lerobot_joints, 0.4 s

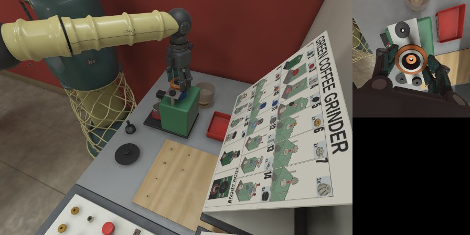R joints 111 4 83 94 -69 -83 -6, 615 254 1020, 0 0 -100, 100 5 0, 70. Torso joints 561. Camera 1130 -86 1491, -56 35 -75, 55 84 -2
{"j1.pos": 111.4, "j2.pos": 4.1, "j3.pos": 82.6, "j4.pos": 93.8, "j5.pos": -68.7, "j6.pos": -83.1, "j7.pos": -6.1, "grip.pos": 63, "t1.pos": 561.0}

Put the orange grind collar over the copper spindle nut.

{"j1.pos": 111.4, "j2.pos": 4.1, "j3.pos": 82.6, "j4.pos": 93.7, "j5.pos": -68.7, "j6.pos": -83.1, "j7.pos": -6.1, "grip.pos": 75, "t1.pos": 561.0}
